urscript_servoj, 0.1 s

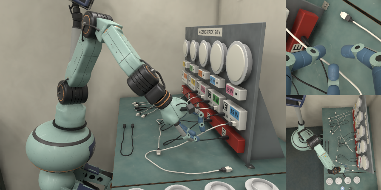R joints 55 23 95 -114 -47 -98, 455 -417 922, 67 0 -74, -74 -2 -67, 26, tips 0 -21 147, 18 11 147, -18 11 147. Torso joints 128. Base. Camera 247 -1053 1252, 6 96 -29, 100 -7 -4
servoj([0.9657, 0.4079, 1.6576, -1.9914, -0.8151, -1.7122])
rq_move(209)
set_thumb([0.000, -0.021, 0.147])
set_index([0.018, 0.011, 0.147])
set_middle([-0.018, 0.011, 0.147])
set_torso([0.128])
set_base([0.000, 0.000, 0.0000])

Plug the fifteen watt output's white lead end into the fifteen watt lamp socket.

servoj([0.9512, 0.5440, 1.5237, -1.9835, -0.8007, -1.7098])
rq_move(208)
set_thumb([0.000, -0.021, 0.146])
set_base([0.000, 0.000, 0.0001])
